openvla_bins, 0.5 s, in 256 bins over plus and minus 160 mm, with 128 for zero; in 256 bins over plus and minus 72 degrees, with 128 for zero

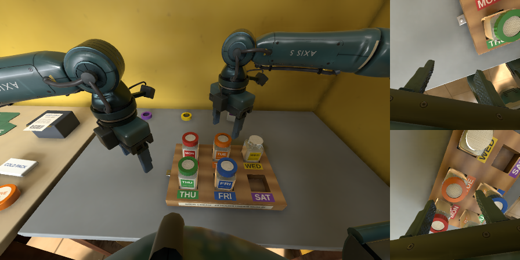R 90 -9 431, 1 75 66, 57 54 -62, 70. L -138 66 345, 0 75 66, 78 41 -46, 70. Base. Head -8 41. Camera 444, 0 -75 -66

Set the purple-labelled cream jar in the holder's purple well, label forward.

128 128 128 128 128 128 162 128 128 128 128 128 128 163 129 129 117 128 128
